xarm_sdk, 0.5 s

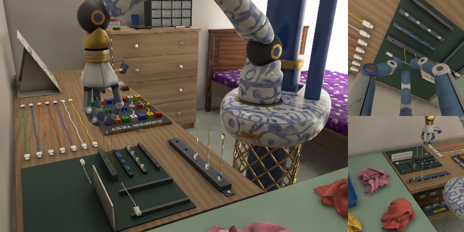R 540 -257 136, -1 0 -100, 52 85 -1, 18, tips 0 -17 147, 15 9 146, -15 8 147. Camera 1073 298 430, -79 -50 -36, -54 84 1
arm.set_servo_cartesian([539.8, -256.6, 136.3, -179.6, -0.4, 148.6])
arm.set_gripper_position(107)
arm.move_thumb(0.0, -17.0, 146.9)
arm.move_index(14.6, 8.6, 146.4)
arm.move_middle(-14.8, 8.3, 146.8)

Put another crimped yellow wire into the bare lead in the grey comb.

arm.set_servo_cartesian([539.6, -258.3, 98.4, -180.0, 0.1, 148.5])
arm.set_gripper_position(77)
arm.move_thumb(0.0, -15.7, 146.9)
arm.move_index(13.5, 7.5, 146.4)
arm.move_middle(-13.8, 8.2, 146.8)
